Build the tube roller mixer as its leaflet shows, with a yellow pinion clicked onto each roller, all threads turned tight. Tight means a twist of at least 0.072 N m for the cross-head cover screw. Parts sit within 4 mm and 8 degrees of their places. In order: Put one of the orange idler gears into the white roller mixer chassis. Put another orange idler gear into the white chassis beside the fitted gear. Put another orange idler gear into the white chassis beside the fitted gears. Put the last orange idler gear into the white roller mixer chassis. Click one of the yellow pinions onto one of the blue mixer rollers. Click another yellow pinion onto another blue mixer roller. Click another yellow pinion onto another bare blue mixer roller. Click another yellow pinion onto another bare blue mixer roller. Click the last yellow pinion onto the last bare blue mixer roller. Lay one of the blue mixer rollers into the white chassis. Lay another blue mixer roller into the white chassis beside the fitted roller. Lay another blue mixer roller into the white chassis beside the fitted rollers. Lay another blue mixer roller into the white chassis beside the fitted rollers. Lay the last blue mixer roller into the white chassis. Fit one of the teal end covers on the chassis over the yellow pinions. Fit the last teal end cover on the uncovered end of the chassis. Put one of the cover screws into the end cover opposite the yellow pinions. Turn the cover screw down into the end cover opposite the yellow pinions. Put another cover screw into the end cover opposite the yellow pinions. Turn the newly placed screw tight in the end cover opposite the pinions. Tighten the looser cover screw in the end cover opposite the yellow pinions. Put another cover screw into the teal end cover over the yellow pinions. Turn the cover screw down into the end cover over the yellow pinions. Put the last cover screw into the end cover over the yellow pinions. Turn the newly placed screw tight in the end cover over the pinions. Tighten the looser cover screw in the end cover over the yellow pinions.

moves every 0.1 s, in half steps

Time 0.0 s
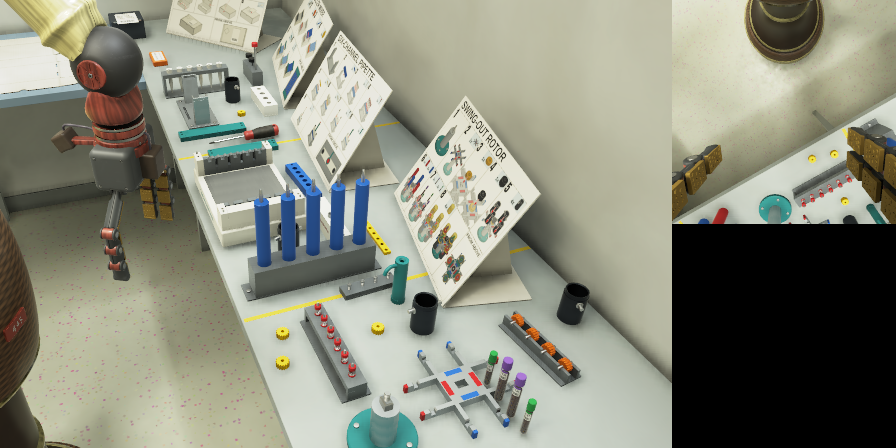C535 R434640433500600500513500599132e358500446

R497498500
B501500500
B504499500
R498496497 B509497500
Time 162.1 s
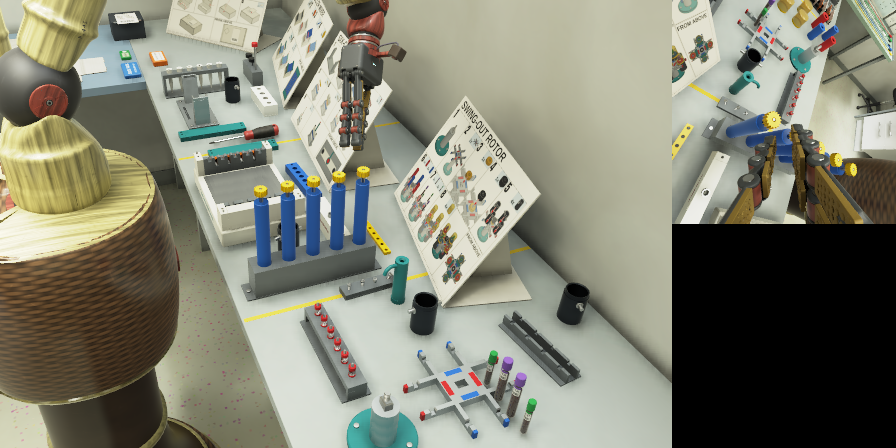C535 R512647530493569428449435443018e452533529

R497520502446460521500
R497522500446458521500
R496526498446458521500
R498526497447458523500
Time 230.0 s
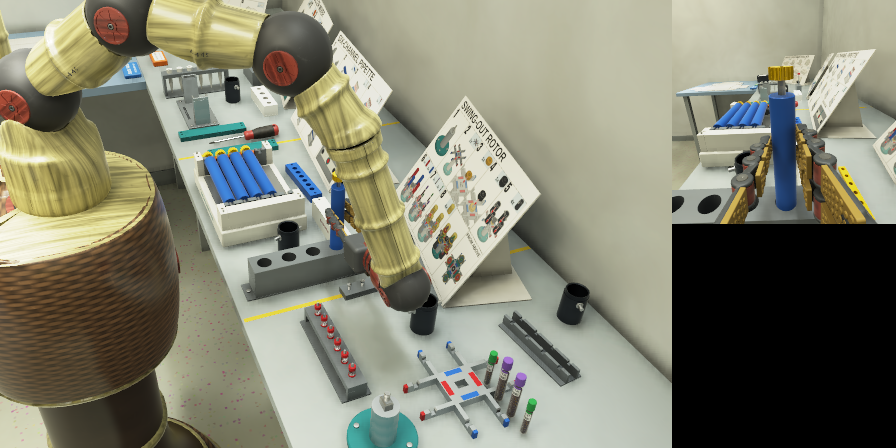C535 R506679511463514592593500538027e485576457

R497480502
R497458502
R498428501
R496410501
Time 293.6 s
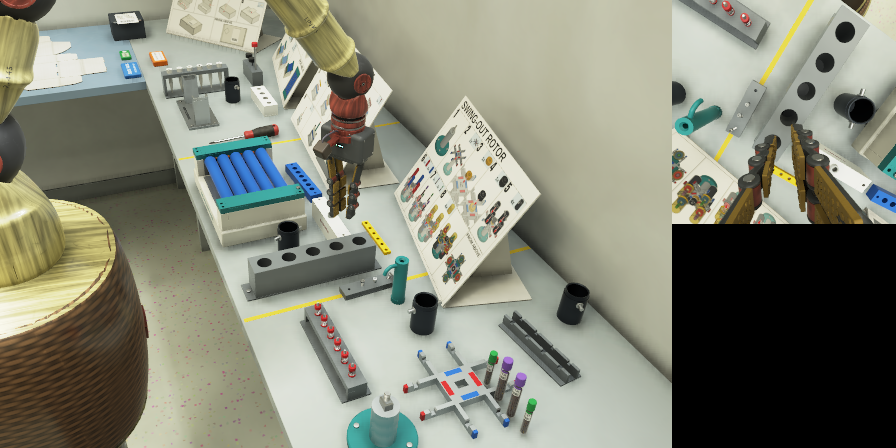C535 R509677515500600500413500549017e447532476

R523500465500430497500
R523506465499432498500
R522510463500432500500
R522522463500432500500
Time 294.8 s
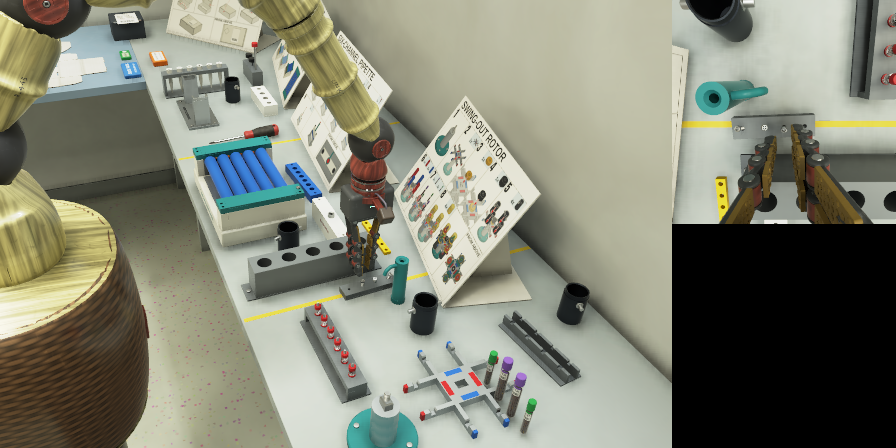C535 R518701502500600500409500459017e460547473

hold
R500496497
hold
hold
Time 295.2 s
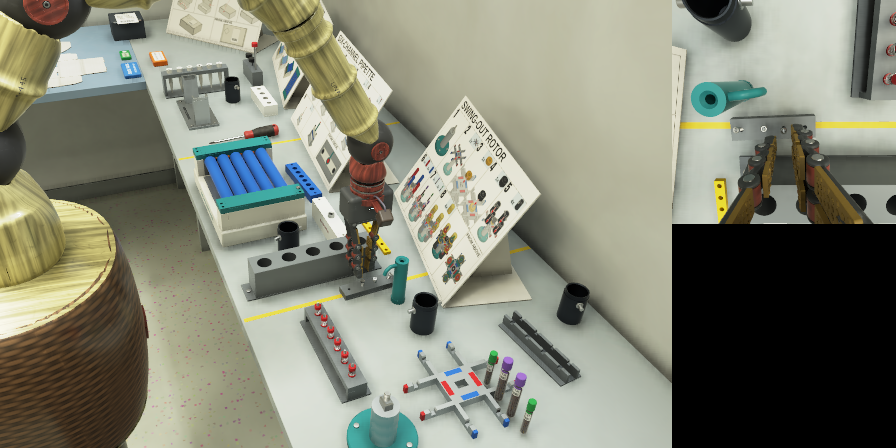C535 R518702502500600501409501459017e461548473

R499496498
hold
R497496500
hold
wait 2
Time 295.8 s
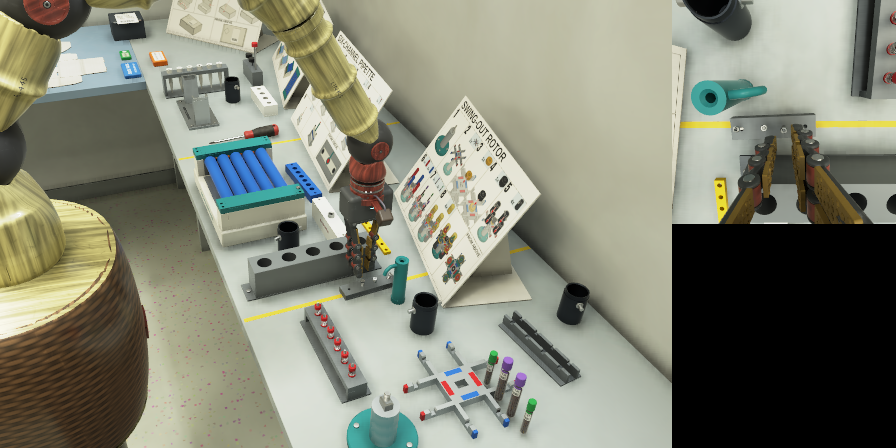C535 R518702502500600501409501459017e461548473

R499506498
R498516497
R498528497
R499530498
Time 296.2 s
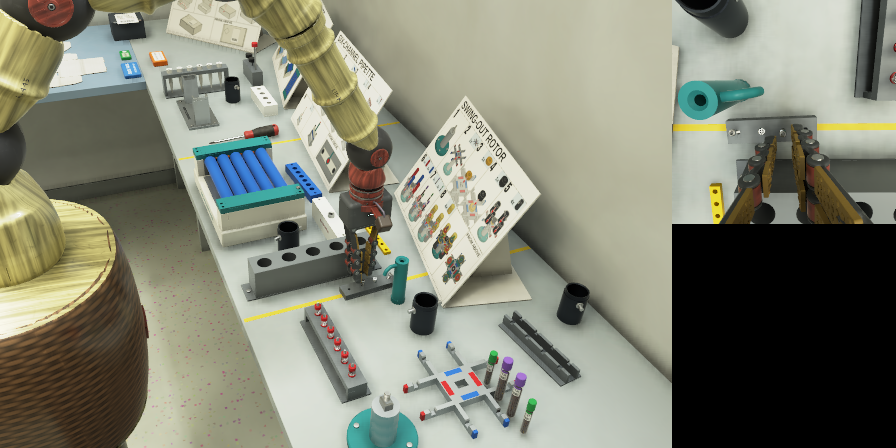C535 R518705502500600500409500459017e462550474

R499524498
R499514498
hold
hold
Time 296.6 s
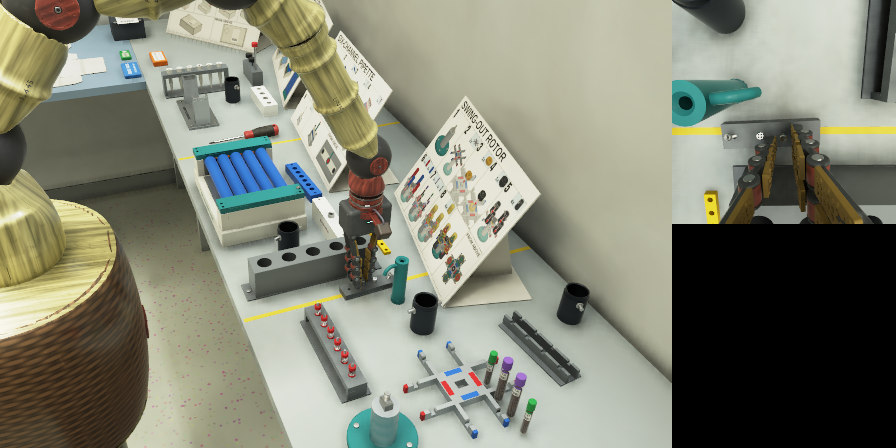C535 R518709502500600500409501459017e463553475

hold
R499496498500500500489
hold
hold
hold
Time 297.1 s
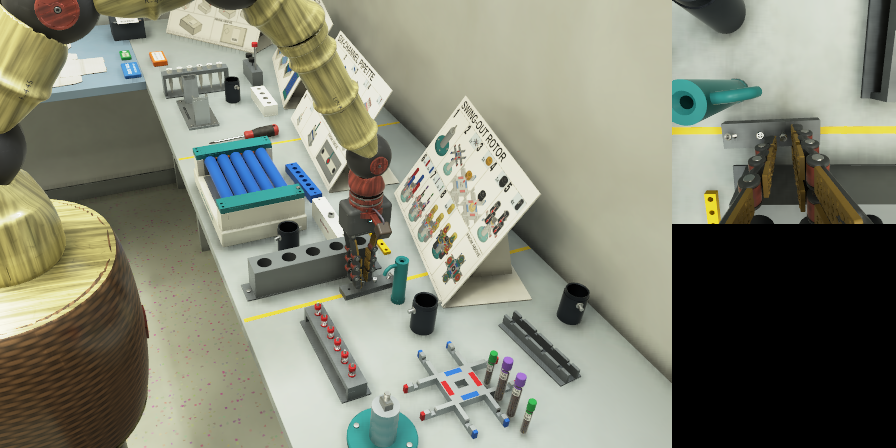C535 R518709502500600500409500459016e463553475

hold
hold
hold
hold
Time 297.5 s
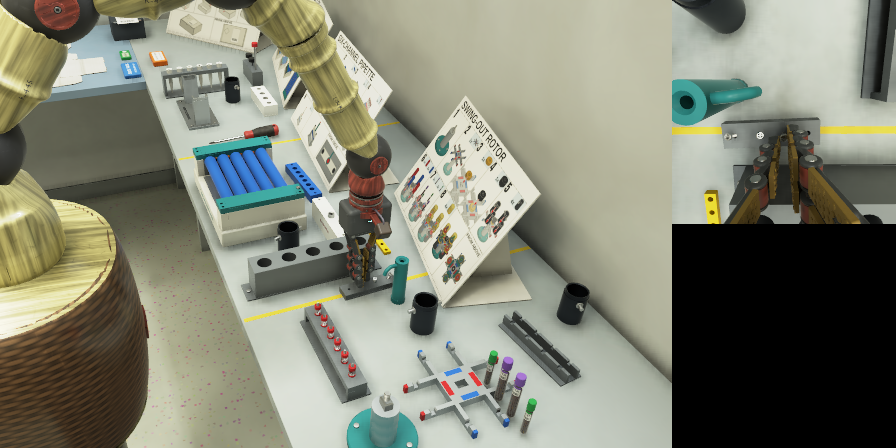C535 R518709502500600500409500459008e463553475

R499496496500500500497
hold
hold
R499498498
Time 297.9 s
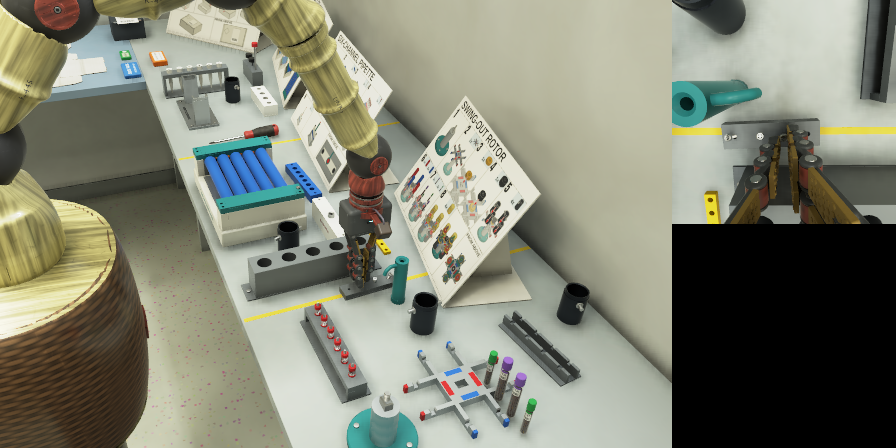C535 R518709502500600500409500459008e463553475

hold
hold
R499496498
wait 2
R499480498
R499462498
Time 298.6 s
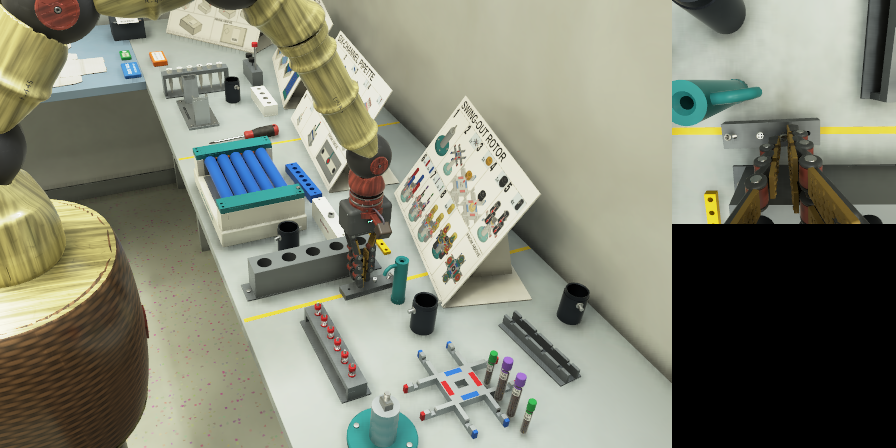C535 R518708502500600500409500459008e463553474

R499432498
R498414497
R497388500500498500500
R488378501498494501500
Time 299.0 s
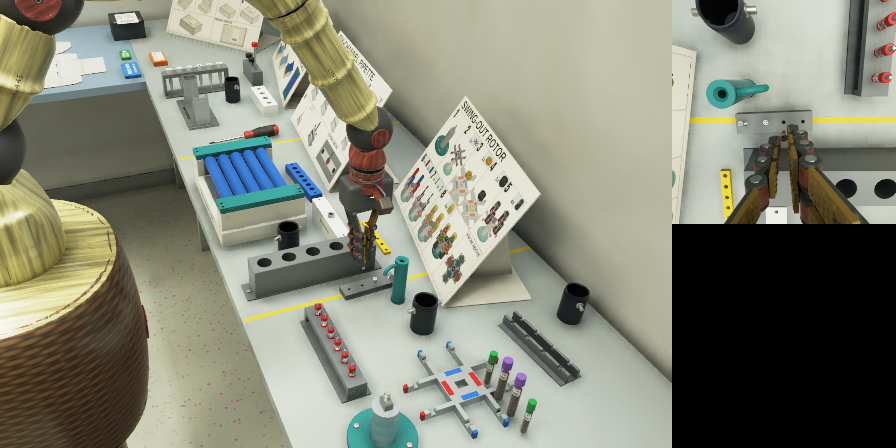C535 R518693502501600500409501459008e457541472

R465384514498476501500
R437406526498458501500
R412442537501444502500
R403470541501436502500
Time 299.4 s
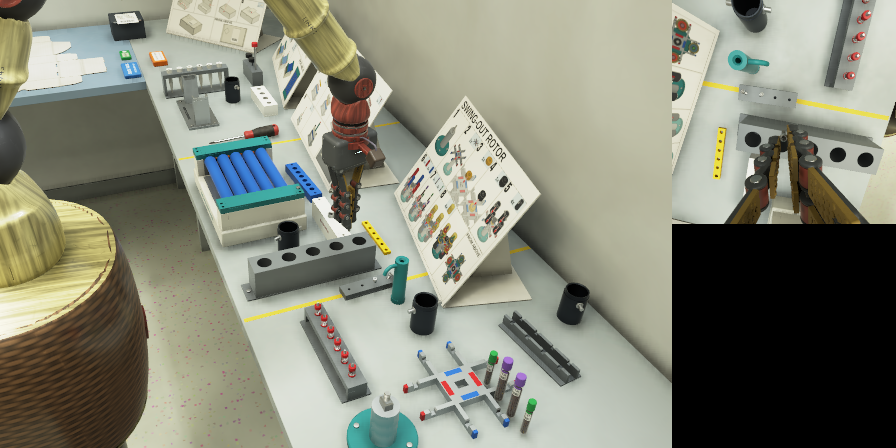C535 R507674507501600500422501438008e444527471

R400490544500434503500
R400496544498432501500
R400498544500432503500
R399498542501432502500
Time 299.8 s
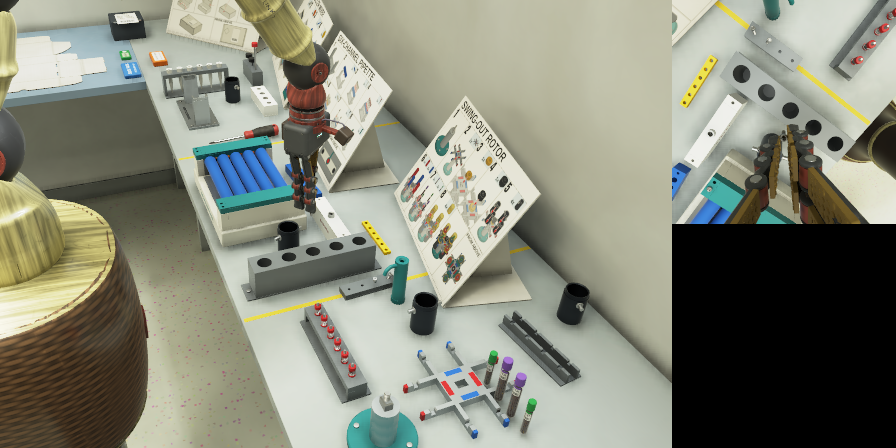C535 R487673516501600500458500409008e434523475

R402496543501434502500
R399498542501434502500
R399496542501434502500
R402498543501434502500
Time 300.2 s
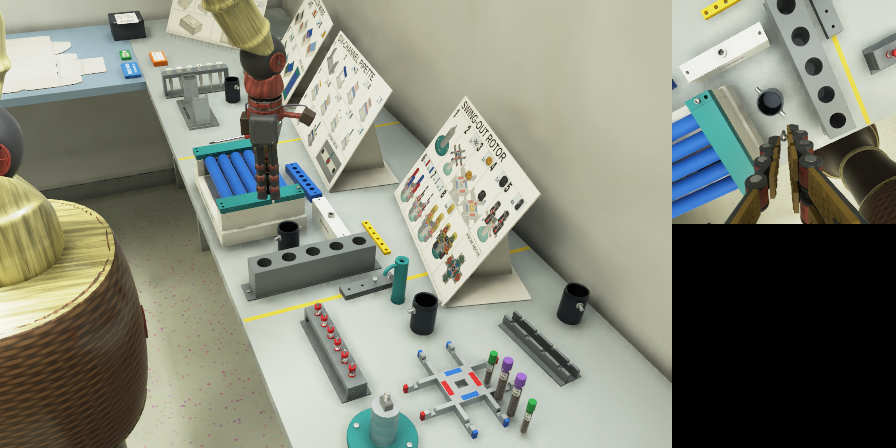C535 R468673525501600500502500400008e423520479

R403498541501434502500
R408500541501436502500
R415504537501444502500
R428512530501452502500
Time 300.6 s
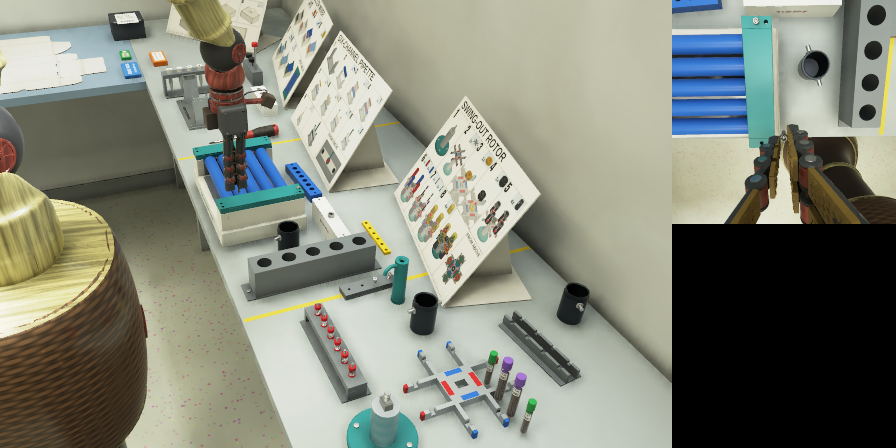C535 R449673534501600500544499410008e414518483

R444522523500462503500
R461528515500474503500
R479528509501486502500
R491520502
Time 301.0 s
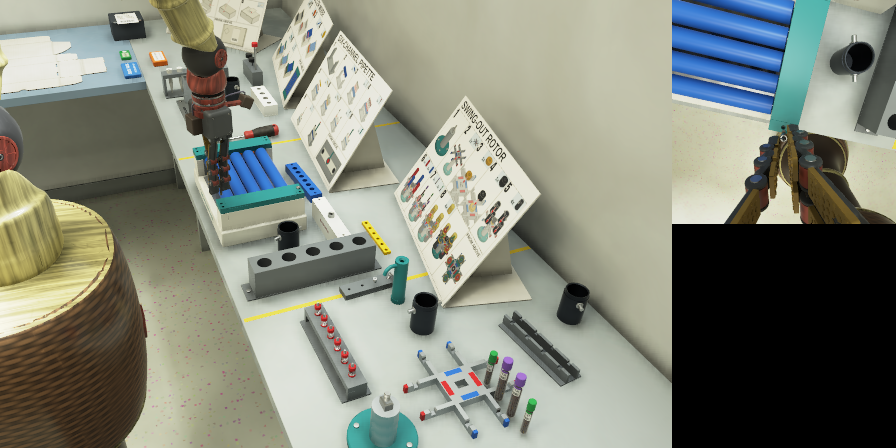C535 R441679538500600499561499421008e412521488

R498510497
hold
hold
hold
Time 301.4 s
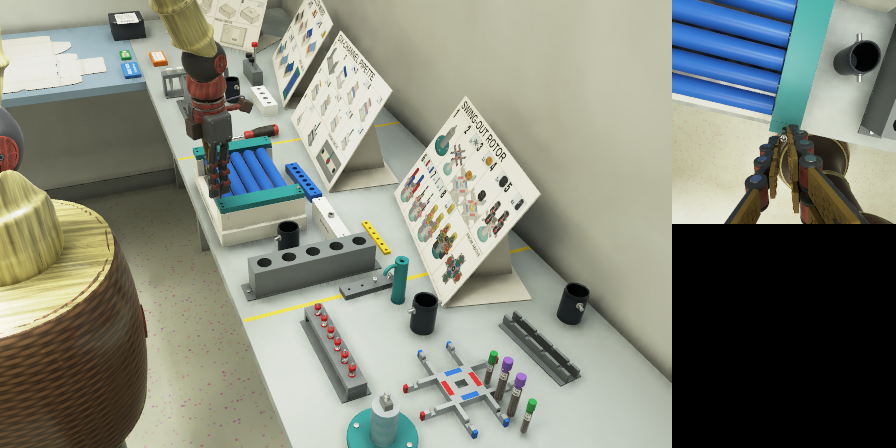C535 R440681538500600500561500421008e413522489

R499500498
R499504496
R499508496498500501500
R499508496
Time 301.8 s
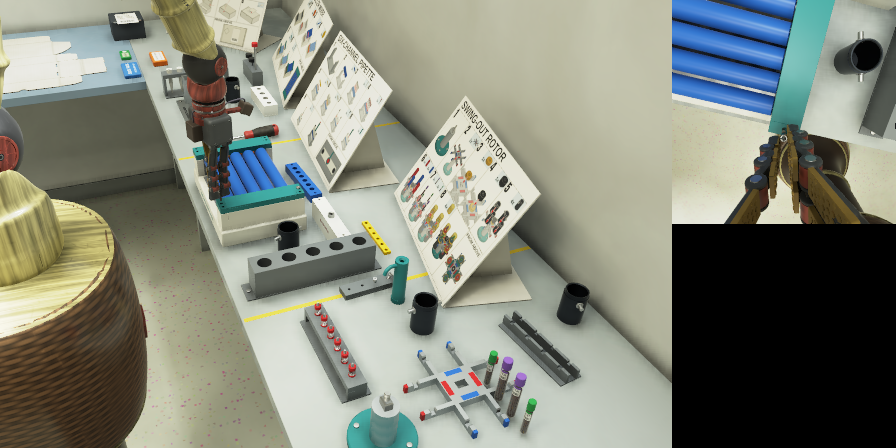C535 R440682538500600499561500421008e413523490

R500508497
R499508496
R499508496500502500500
R498510497
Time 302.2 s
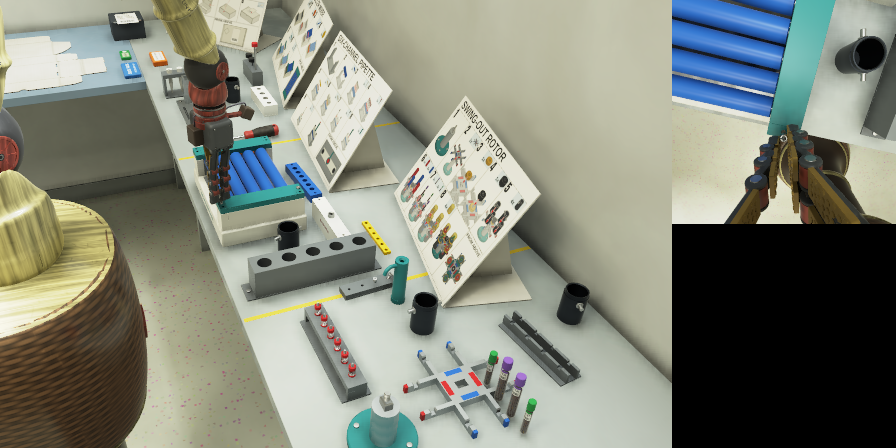C535 R441685538499600499561500421008e414525491

R499510498
R499510498
R499508498
R498508497
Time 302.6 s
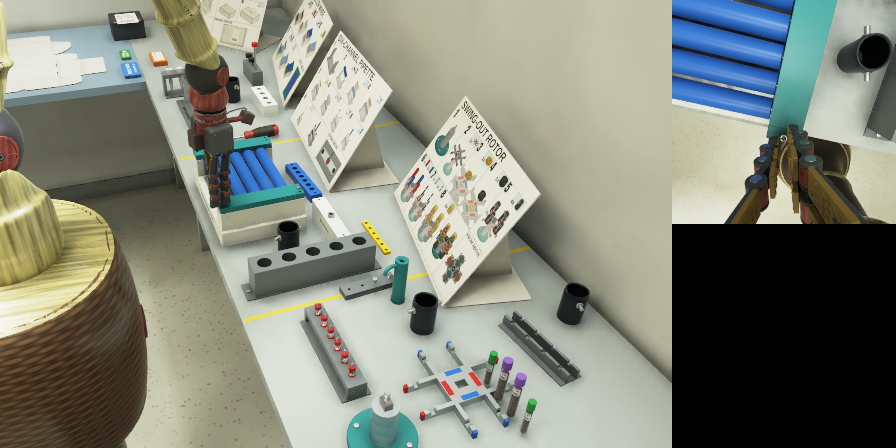C535 R440687538499600499561499421008e415527493

R498508497
R499506498
R499496498
hold
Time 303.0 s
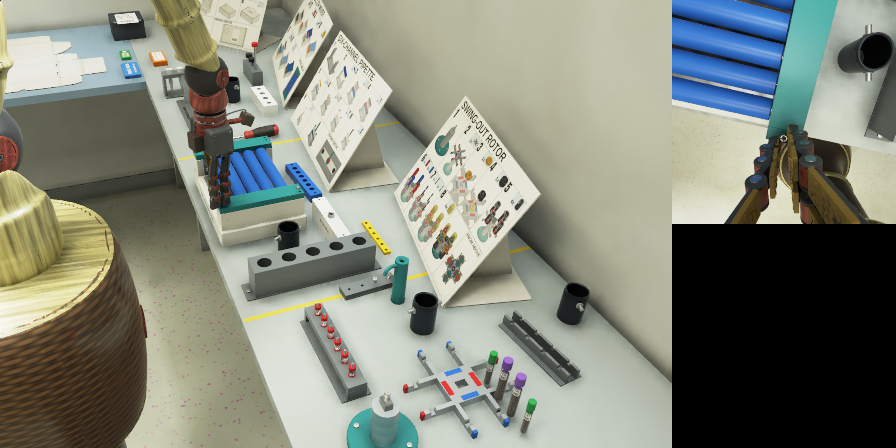C535 R440688538499600499561499421008e415527493

hold
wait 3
R499496498500500500507
hold
hold
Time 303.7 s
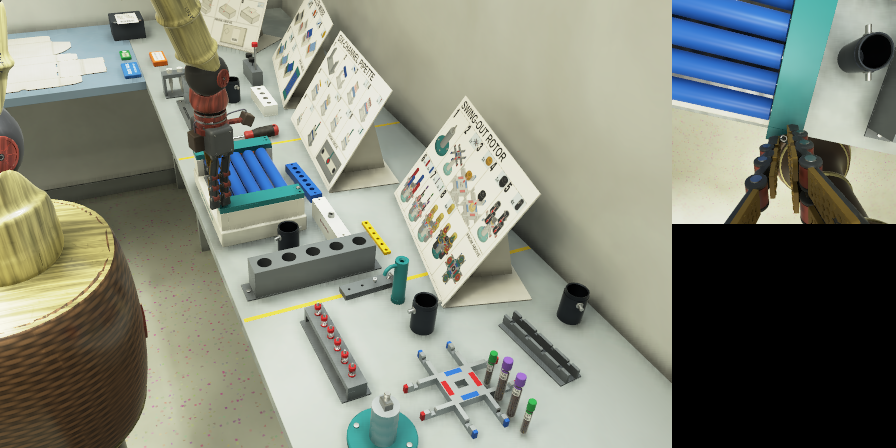C535 R440688538499600499561499420008e415527493

hold
hold
hold
hold
R500496497502500499500
